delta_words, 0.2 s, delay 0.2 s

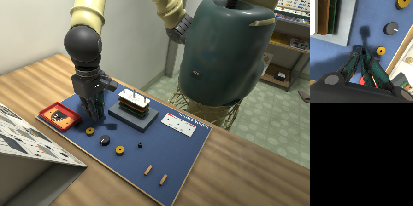R -157 439 443, 0 100 0, -52 0 -85, 11. Camera 1291, 6 65 76, 100 -10 0

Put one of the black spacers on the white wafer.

R right 14 up 86 away 12 tipaway 0 close 11
